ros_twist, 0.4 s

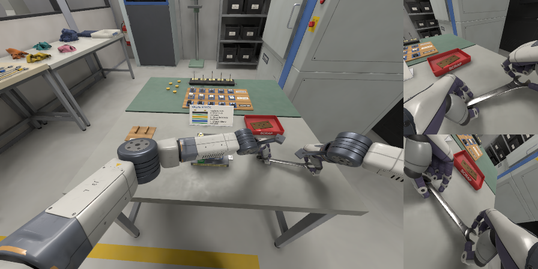R 461 -439 38, -11 -21 -97, 98 -16 -7, 21, tips 17 22 107, 17 71 108, 6 45 63, -10 43 56, -22 42 51. L 520 -307 20, -22 -49 -84, -91 40 1, 15, tips 15 -25 124, 15 -67 125, 6 -43 73, -10 -40 65, -21 -39 58. Base. Head -2 43. Camera 133 -4 533, 73 -3 -68, -4 -100 0

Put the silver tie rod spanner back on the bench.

right_twist: {linear: {x: -0.004, y: -0.006, z: -0.060}, angular: {x: 0.29, y: -0.12, z: 0.00}}
right_gripper: {position: 0.006}
right_thumb: {thumb_x: 0.000, thumb_y: 0.000, thumb_z: 0.000}
right_index: {index_x: 0.000, index_y: 0.000, index_z: 0.000}
right_middle: {middle_x: 0.000, middle_y: 0.000, middle_z: 0.000}
right_ring: {ring_x: 0.000, ring_y: 0.000, ring_z: 0.000}
right_little: {little_x: 0.000, little_y: 0.000, little_z: 0.000}
left_twist: {linear: {x: 0.000, y: 0.000, z: 0.068}, angular: {x: 0.00, y: 0.00, z: 0.00}}
left_gripper: {position: 0.019}
left_thumb: {thumb_x: 0.003, thumb_y: -0.015, thumb_z: -0.001}
left_index: {index_x: 0.001, index_y: 0.005, index_z: -0.001}
left_middle: {middle_x: 0.000, middle_y: -0.001, middle_z: 0.003}
left_ring: {ring_x: 0.000, ring_y: 0.000, ring_z: 0.003}
left_little: {little_x: 0.000, little_y: 0.000, little_z: 0.000}
cmd_vel: {linear: {x: 0.000, y: 0.000}, angular: {z: 0.000}}
head: {pan: 0.00, tilt: 0.00}
